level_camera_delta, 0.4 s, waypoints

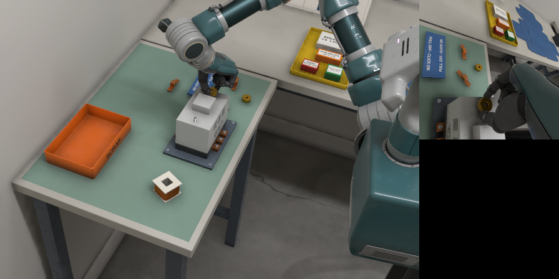R 67 856 1025, -1 100 0, 78 1 63, 8, tips 11 29 124, 18 61 124, 6 44 68, -9 40 61, -21 40 55. Base. Camera 977, 5 71 70, 100 -7 0

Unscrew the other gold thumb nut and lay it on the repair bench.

R501499500501444500492t511533486i503474487m500500496r500500496l500501497 B500500500
